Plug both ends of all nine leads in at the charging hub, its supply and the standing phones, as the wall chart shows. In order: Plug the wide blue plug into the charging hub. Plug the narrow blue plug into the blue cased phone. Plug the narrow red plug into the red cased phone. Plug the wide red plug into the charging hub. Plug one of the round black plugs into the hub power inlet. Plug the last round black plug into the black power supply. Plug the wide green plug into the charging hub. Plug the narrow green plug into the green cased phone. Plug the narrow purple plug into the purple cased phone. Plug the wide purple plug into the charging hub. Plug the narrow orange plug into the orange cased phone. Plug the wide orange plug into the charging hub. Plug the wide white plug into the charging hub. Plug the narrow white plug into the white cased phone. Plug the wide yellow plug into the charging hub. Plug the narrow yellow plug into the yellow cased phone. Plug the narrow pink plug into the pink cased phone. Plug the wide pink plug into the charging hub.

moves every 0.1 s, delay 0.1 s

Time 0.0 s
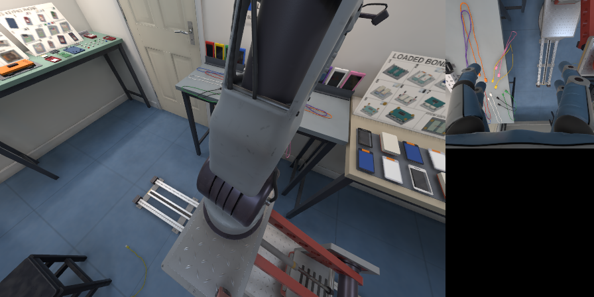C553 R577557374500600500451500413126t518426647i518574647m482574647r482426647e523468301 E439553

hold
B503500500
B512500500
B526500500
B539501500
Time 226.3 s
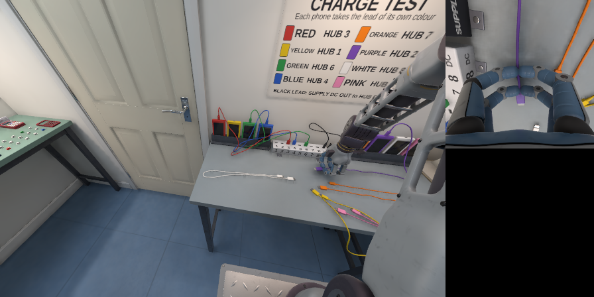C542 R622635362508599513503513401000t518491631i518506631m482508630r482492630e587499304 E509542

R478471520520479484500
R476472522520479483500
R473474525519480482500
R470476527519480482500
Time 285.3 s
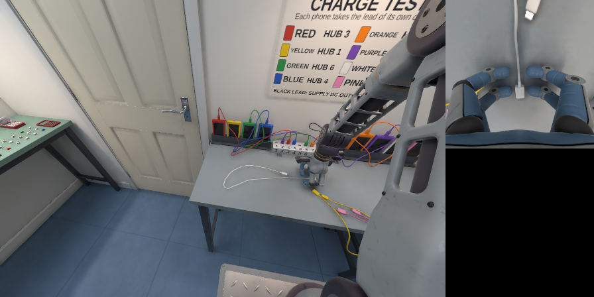C542 R597643352500600500508500600030t518476631i518522630m482524630r482476630e578499308 E509542

Rt500494501m500505500r500495500
Rt500497501
R500500500m500499500r500501500
R500498500
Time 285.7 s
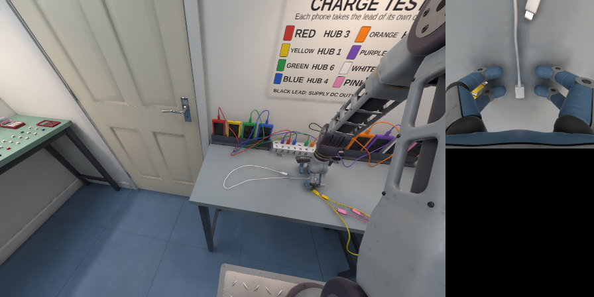C542 R597643352500600500508500600048t518467631i518531631m482532630r482468630e578499308 E509542

R501495500
R500491500t500502499
R499489500
R497489501t500503499
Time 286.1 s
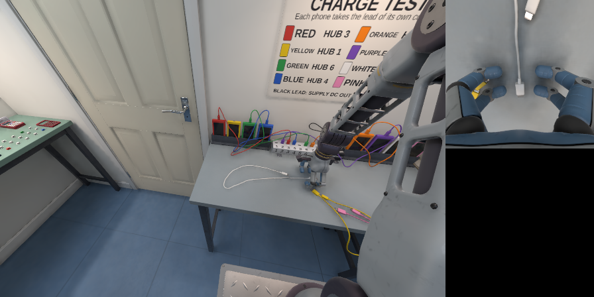C542 R597641352500600500508500600048t518467631i518531631m482531630r482469630e578498307 E509542

R495489501
R493488501t500501500
R493487500
R494489500
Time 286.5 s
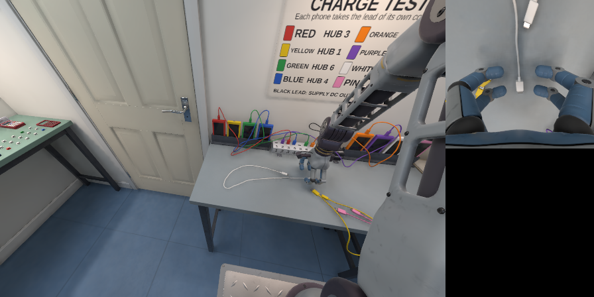C542 R595636352500600500508500600046t518469631i518531631m482531630r482469630e576495304 E509542

R496493500
hold
R499499500
hold
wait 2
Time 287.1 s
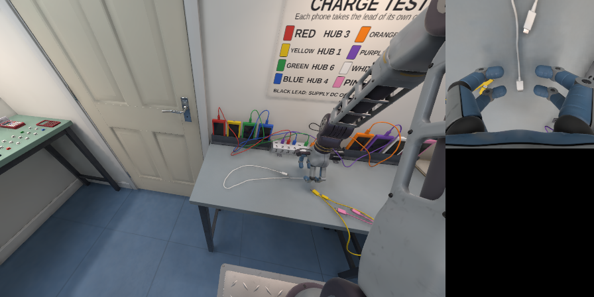C542 R594633352500600500508500600046t518469631i518531631m482531630r482469630e574493302 E509542

R500505500500499500500t500505500i500497500m500497500r500503500
R500510500t500507500i500495500m500495500r500505500
R500513500t500506500
R499512499500499500500i500495500m500495500r500505500
R499512499t500502500i500495500m500495500r500505500
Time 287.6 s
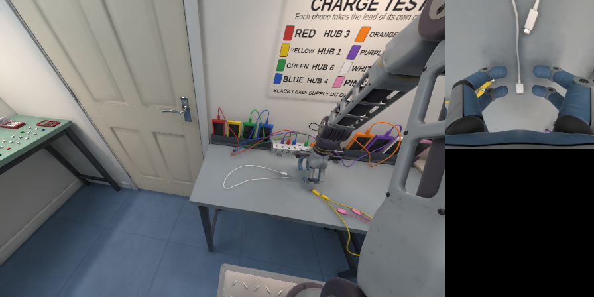C542 R594636352500600500507500600036t518475631i518527630m482527630r482473630e574495304 E509542

R499511500i500495500m500495500r500505500
R500510500t500502500i500495500m500495500r500505500
R500510500500499500500t500502500i500495500m500495500r500505500
R500508500t500503500i500495500m500495500r500505500
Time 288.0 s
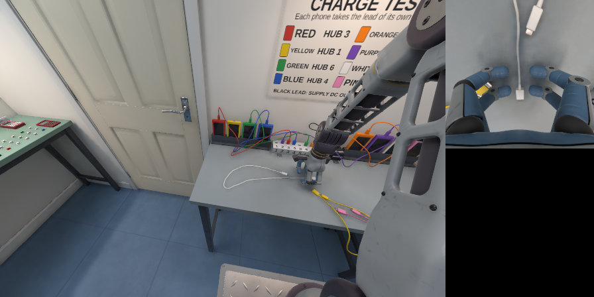C542 R593641352500600500506500600029t518477631i518522630m482522630r482478630e575497307 E509542

R500507500t500503500i500495500m500495500r500505500
R500504500t500504500i500495500m500495500r500505500
R500503500t500504500i500495500m500495500r500505500
Rt500504500i500495500m500496500r500504500
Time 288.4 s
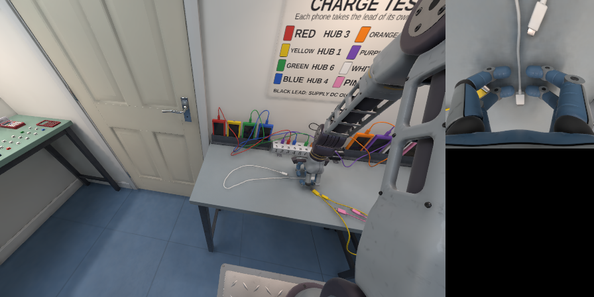C542 R593643352500600500505500600020t518480630i518516630m482516630r482484630e576499308 E509542

Rt500504500i500496500m500496500r500504500
Rt500504501i500496501m500496501r500504501
Rt500504501i500496501m500496501r500504501
Rt500504501i500496501m500496501r500504501
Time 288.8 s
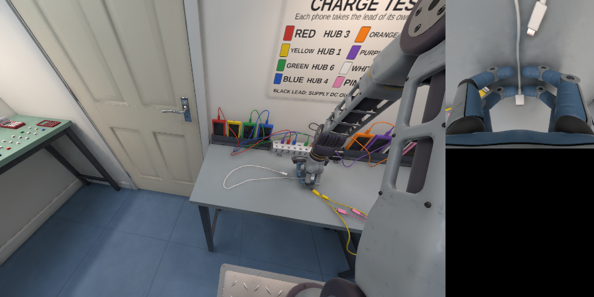C542 R593643352500600500505500600010t518485630i518511630m482512630r482489630e576499308 E509542

Rt500504500i500495500m500495500r500505500
Rt500504500i500495500m500498500r500501500
Rt500504500i500495500m500501500
Rt500504500i500495500r500499500
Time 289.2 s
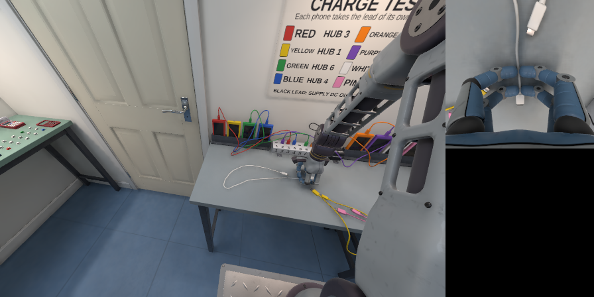C542 R593643352500600500506500600000t518490630i518506630m482509631r482491631e576499308 E509542

Rt500505500i500495500
Rt500500499i500499500m500499500r500501500
Rt500506496i500491494m500490495r500510495
Rt500511492i500483488m500483489r500517489
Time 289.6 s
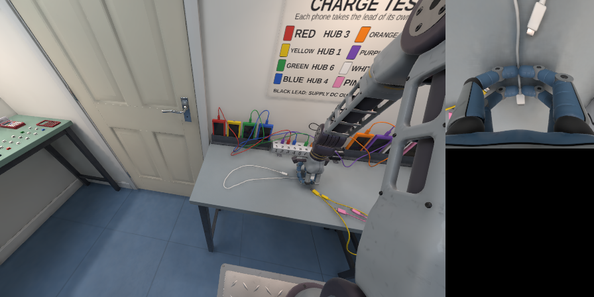C542 R593643352500600500505500600000t518491631i518506631m482510631r482490631e576499308 E509542

Rt500515489i500478483m500478484r500522484
Rt500512492i500482487m500483488r500517488
R500501500t500510494i500485491m500487492r500513492
R501492501503502499500t500507496i500489494m500491495r500509495
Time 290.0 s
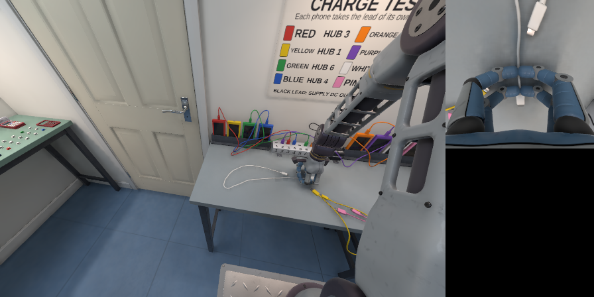C542 R593643352500600500505500600000t518491630i518505630m482507630r482493630e576499308 E509542

R503481503507505497500t500504498i500493497m500495498r500506498
R505473507514511495500i500494497r500505498
R507472512520518494500
R509472516524521495500
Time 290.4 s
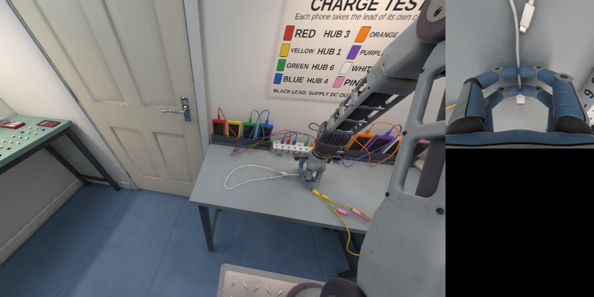C542 R595636354505599513516486598000t518491631i518505631m482508631r482492631e573492300 E509542

R512473519526522497500
R514475520526520500500
R515476521525519502500
R516477523526518505500
